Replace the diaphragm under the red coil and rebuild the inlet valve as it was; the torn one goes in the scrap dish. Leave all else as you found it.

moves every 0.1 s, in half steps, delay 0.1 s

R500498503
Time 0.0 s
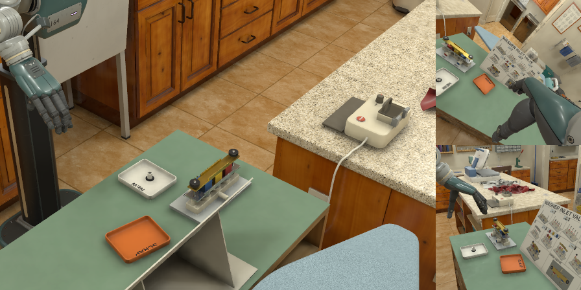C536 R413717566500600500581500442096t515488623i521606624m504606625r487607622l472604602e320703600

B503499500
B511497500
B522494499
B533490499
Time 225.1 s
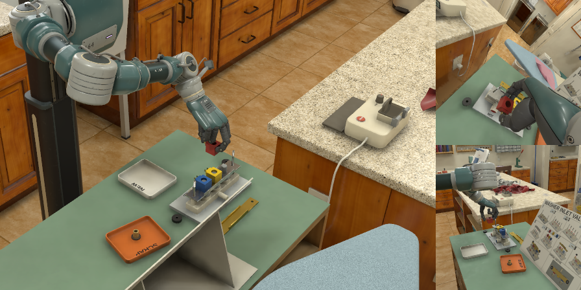C536 R509766611499600500581500441036t514521624i524572625m506572625r490541558l478541552e438691565

R531508468
R514516486
R503514498
R501508502
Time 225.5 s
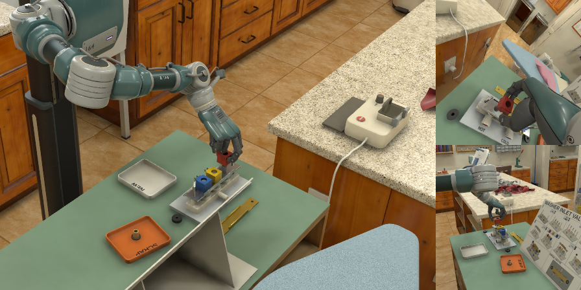C536 R515768604500600500581500441036t514521624i524572625m506572625r490542556l478541551e437692564

hold
hold
hold
R498498504
hold
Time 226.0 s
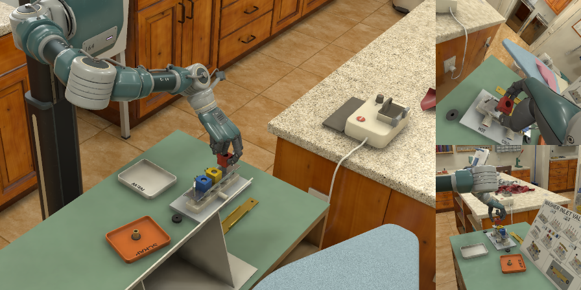C536 R515768604500600500581500441036t514521624i524572625m506572625r490542556l478541551e437693564

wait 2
R500502503
R500506503500502500500
R498510504
R498510504
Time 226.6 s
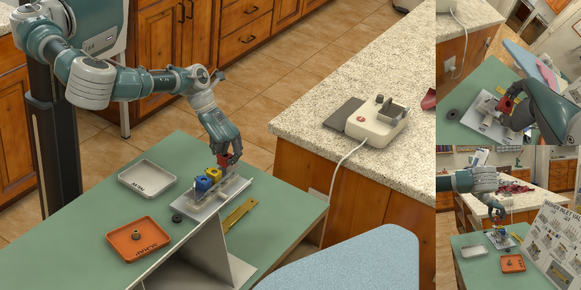C536 R515769604500600500581500441036t514521624i524572625m506572625r490542556l478541551e437693565

R500510503
R500512503
R498512504
R498512504
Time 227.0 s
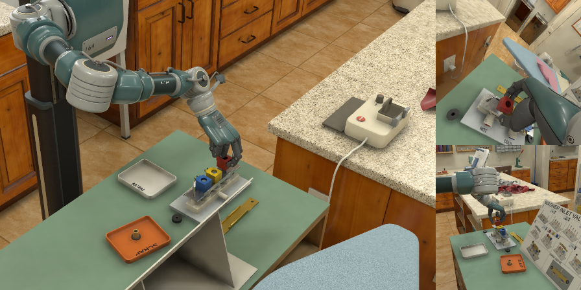C536 R515771605500600500580500440036t514521624i524572625m506572625r490542556l478541551e438695565

R500510503498500501500
R500510503
R500510503
R498512501e504504499
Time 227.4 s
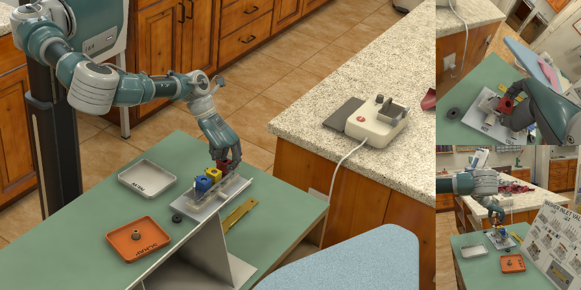C536 R515774605499600500580500440036t514521624i524572625m506572625r490542556l478541551e438697565

R498510501e503502500
Re502500503
R501502504
hold
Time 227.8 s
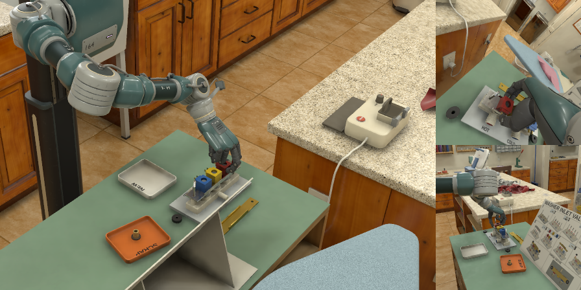C536 R515776604499600500580500440036t514521624i524572625m506572625r490542556l478541551e439697565

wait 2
Rt501508498i500496499m500497499
Rt500501500i500499500m500499500
Rt500499500i500501500m500501500
Rt500499500i500502500m500502500
Rt500499500i500502500m500502500
Rt500498500i500503500m500503500
Rt500496500i500504500m500503500
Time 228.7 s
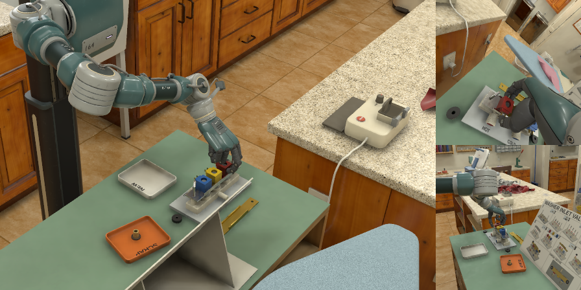C536 R515776605499600500580500440041t514518624i524574625m506575625r490542556l478541551e439697565

hold
Rm500502500r500498503l500499503
Rt501500500r500498506
R500492503r500500505
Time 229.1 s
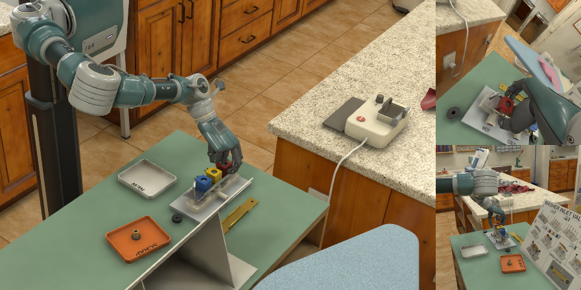C536 R515776605499600500580500440048t514515624i524578625m506578625r490541558l478541553e439697566

R500480503r500500503l501498503
R498460501r500500502l501498503
R500438497r500500502
R505434481t500505500i500495500m500495500r500500504l500500503
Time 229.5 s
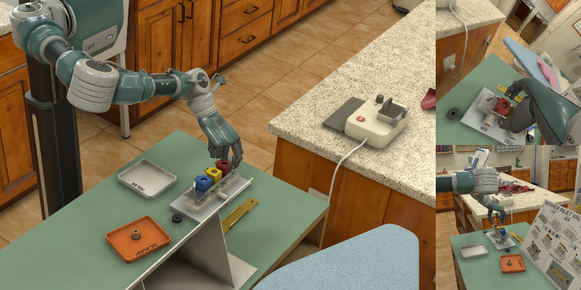C536 R515771605499600500580500441048t515515624i524578625m506578625r490540563l479538557e438695565

R514452453l500501503e473470486
R522476429500498500500t500505500e468482482
R528492409t500504500m500499500l500501500e467498480
R528506406500498500500t500501500l501500500e475512484
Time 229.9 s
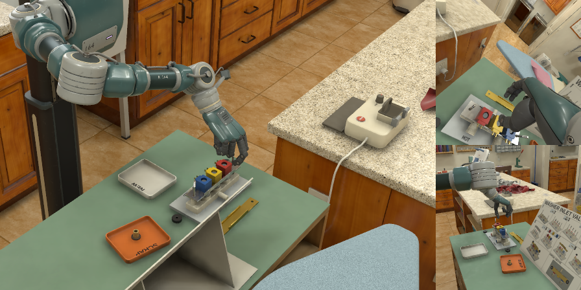C536 R519762593499600500581500441038t515520624i524573625m506573625r490541566l479539560e433689562

R526522410500498497500t500503500i500498500m500498500e484516490
R521546427500498497500t500499500i500499500m500499500
R514574456499498498500
R505590481t500499500i500501500m500501500
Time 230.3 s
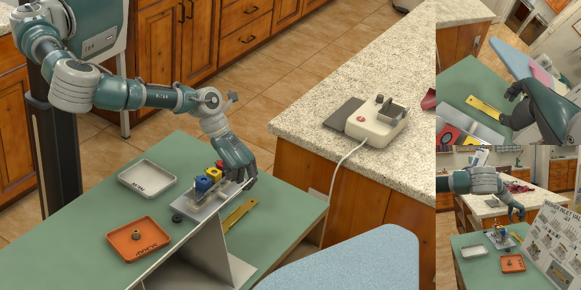C536 R524769575500600500582500442035t515522624i524572625m506572625r490541566l479539559e429692560

R502588496
R500572503e512540508
R498550504
R498528504
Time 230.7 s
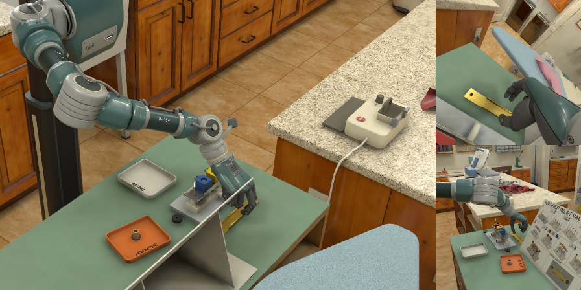C536 R524786573500600500582500443037t515521624i524573625m506573625r490541566l479539560e432703561

R498514504
R500504503
hold
hold
hold
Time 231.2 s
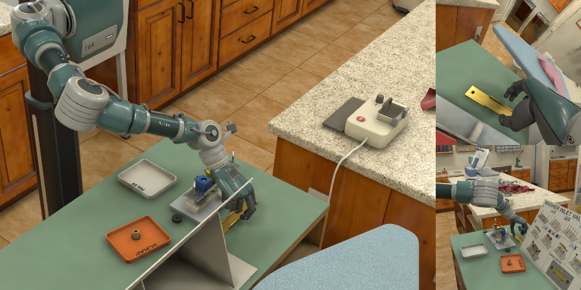C536 R524789574500600500582500443037t515521624i524573625m506573625r490541566l479539560e432705562

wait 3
R498512504
R497524502
R497528502
R498522504
R498514504
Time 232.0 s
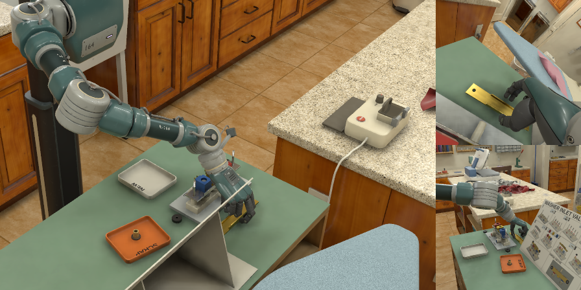C536 R524792574500600500582500443037t515521624i524573625m506573625r490541566l479539560e432707562

R500504503500500500500
hold
Rt500503500i500497500m500498500
Rt500505500i500495500m500496500
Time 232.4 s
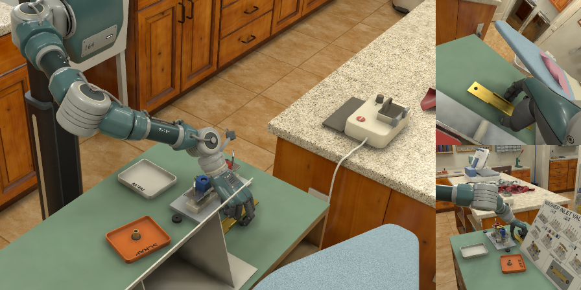C536 R524794574500600500582500443037t515521624i524573625m506573625r490541566l479539560e433709562

Rt500505500i500495500m500496500
Rt500505500i500495500m500496500
Rt500505500i500495500m500496500
Rt500499500i500495500m500496500
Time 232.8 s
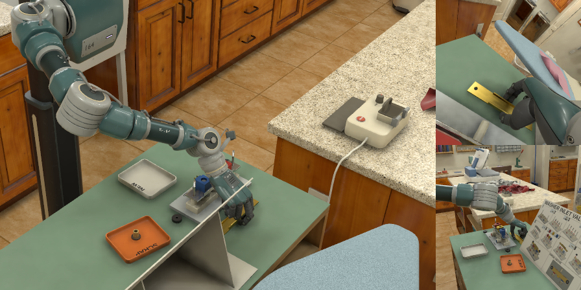C536 R524794574500600500582500443028t515525625i524567625m506569625r490541566l479539560e433709562

Ri500499500m500496501
Rt500502499i500498499m500501500
Rt500510498i499497499m500499499r500500499l500500499
Rt501516496i499494498m500497498r500500497l500500498
R500496503t501519495i499491498m500493497l500500497
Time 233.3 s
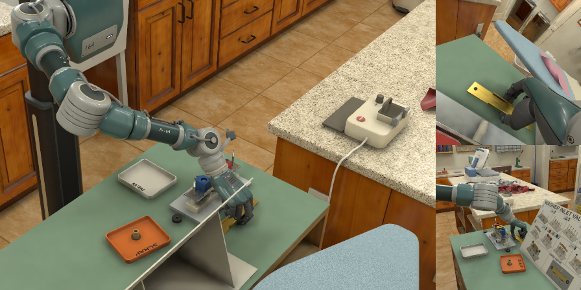C536 R524794574500600500582500443026t515525624i524565625m506566625r490541566l479539559e433709562

R500482503t502517496r500500497
R501460502r500500497l501500497
R501426502e493454491
R498398504r500500497l500501498e490436487
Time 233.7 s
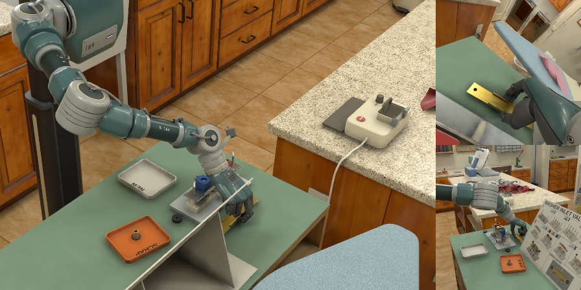C536 R524791574500600500582500442023t515528624i525565626m507566625r490540562l479539556e432707562

R493386513i498491497r499500497l500500498e484434490
R484392525e484442492
R468420553r500501497l500501498e481458492
R451452577501502502500e490472497
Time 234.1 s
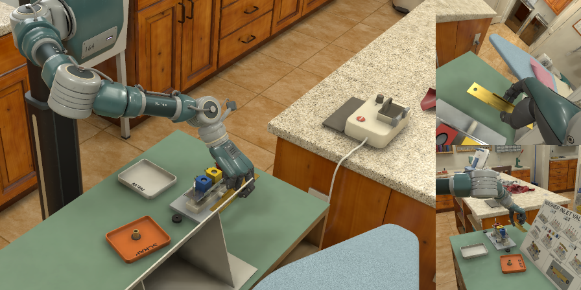C536 R523770576500600500582500443023t515527624i524565625m507566625r490540559l479539553e429694559

R446480583501504502500e498484501
R453490573r499501499l500501499
R467502552
R482504532
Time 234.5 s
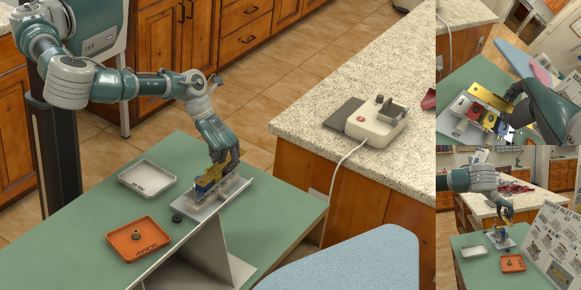C536 R512763591500600500581500441023t515527624i524565625m507566625r490541557l479541552e427690559

R492506516r500501499
R498504507
hold
hold
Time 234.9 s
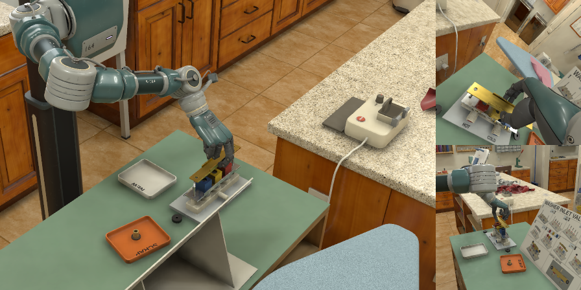C536 R510765595500600500581500441023t515527624i524565625m507566625r490542556l478542551e427690559

hold
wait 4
R498500504
R498506504499502498500
R498510504500502497500
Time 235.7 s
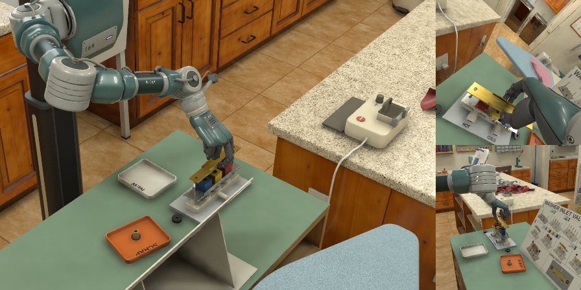C536 R510765595500600500581500441023t515527624i524565625m507566625r490542556l478542551e427691559

R498510504502502499500
R497508502502502499500
R497510502
R497510502
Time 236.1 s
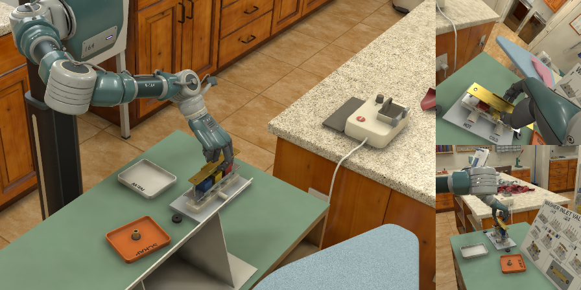C536 R510768595501600501580500440023t515527624i524565625m507566625r490542556l478542551e427692559

R500510503
R500510503
R500510503
R500510503
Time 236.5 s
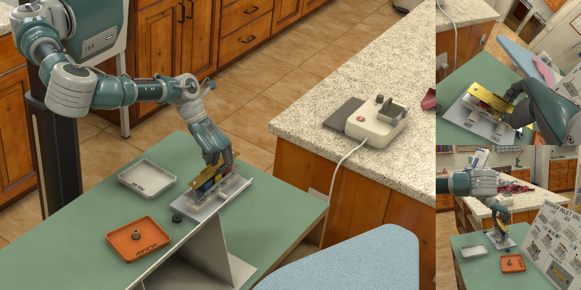C536 R510770595501600501580500440023t515527624i524565625m507566625r490542556l478542551e427694559

R500510503e504500502
R500508503
R500502503
R498502504
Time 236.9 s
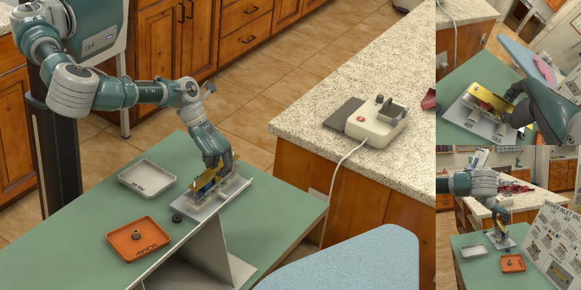C536 R510772595501600501580500440023t515527624i524565625m507566625r490542556l478542551e428695559

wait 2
Rt502511498i499494499m499495499
Rt500502500i500499500m500499500
Rt500499500i500501500m500501500
Rt500498500i500501500m500501500
R500502503t500498500i500502500m500502500
Rt500498500i500502500m500502500
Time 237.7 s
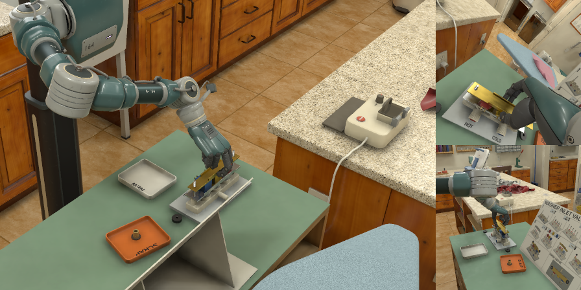C536 R510772595501600501580500440027t515525625i524567626m506568625r490542556l478542551e428695559

Rt500497500i500504500m500504500
Rt500497500m500502500r500498502l500499502
Rr500498506l500499503
Rr500500505l501497504
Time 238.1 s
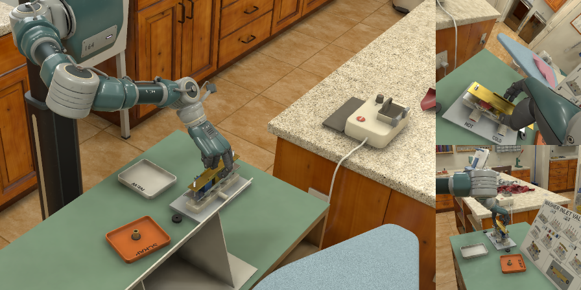C536 R510773595501600501580500440033t515523625i524571626m506571625r490541557l478541552e428695559

R500494503r500500503l501499505
R500480503m500501500r500500502
R500460503r500500502l500500503
R501434507r500500502
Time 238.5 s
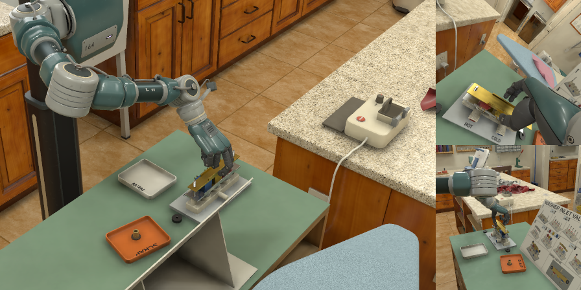C536 R510770595501600501580500440034t514522625i524571626m506571625r490541562l479539557e428694559

R503424520t501502500i500498500m500499500r500500502l500500502e502460506
R511442550m500498500r500500502e529464520
R521468578r500500502e555480533
R527486599498498501500e570492544
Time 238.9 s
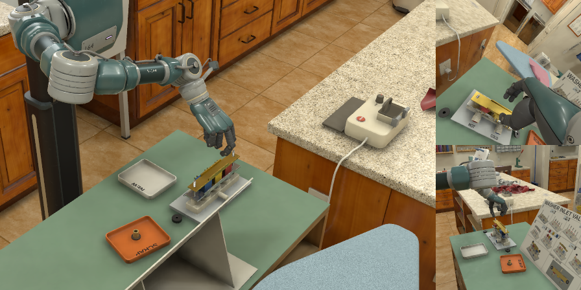C536 R511758601501600501580500440031t515524625i524570626m506570625r490541565l478539559e429687560

R528496606r500499501e580502556
R526502607498498501500e578506560
R523510597498500501500e570510559
R516532572498500501500e554522549
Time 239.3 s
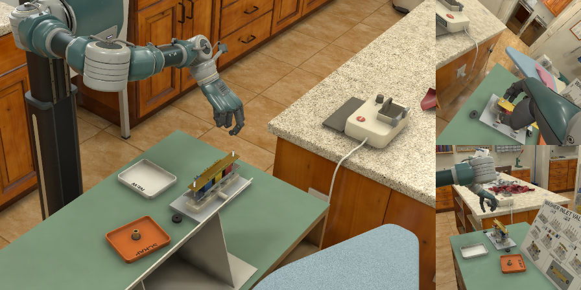C536 R517757623501600500581500441031t515524625i524570626m506570625r490540566l478539560e445686571

R510558545e539536536
R503586520e525554521
R501600507e516564510
R498600501
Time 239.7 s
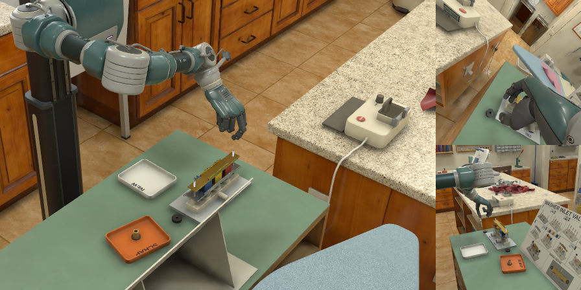C536 R519771631500600500580500440031t515524625i524569626m506570625r490540566l478539560e454693580

R497584502
R497562502e506538511
R498538501
R501518502
